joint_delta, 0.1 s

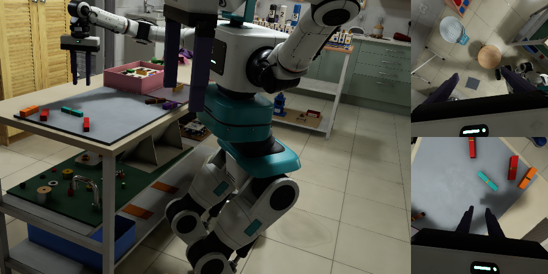R joints 82 57 -66 87 -95 107 -43, 493 -369 110, -1 0 -100, 95 -30 -1, 36. L joints -13 132 22 75 129 -103 2, 405 472 324, 0 0 -100, 0 -100 0, 128. Torso joints 256. Base. Camera 629 1069 508, -39 -84 -38, -92 38 10

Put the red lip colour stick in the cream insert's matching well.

R541413449410491478472500 L500500500499500499499500
